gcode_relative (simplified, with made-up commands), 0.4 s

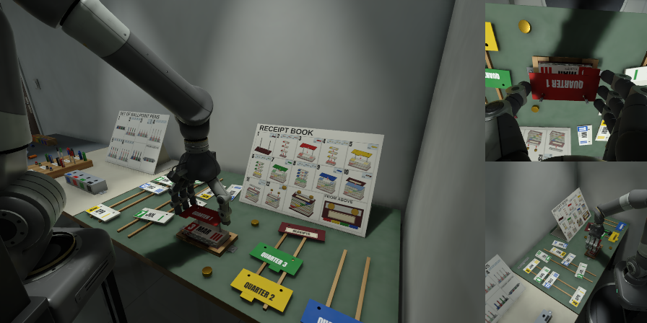R 281 -277 96, 1 0 -100, 48 88 1, 120, tips 0 -75 176, 30 68 178, 0 68 178, -30 68 178. Base. Camera -286 -435 449, 93 7 -35, 7 -100 -3

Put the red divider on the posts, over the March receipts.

G91 G1 X-0.2 Y0.1 Z-43.1 A0.0 B0.0 C0.0 S105.6
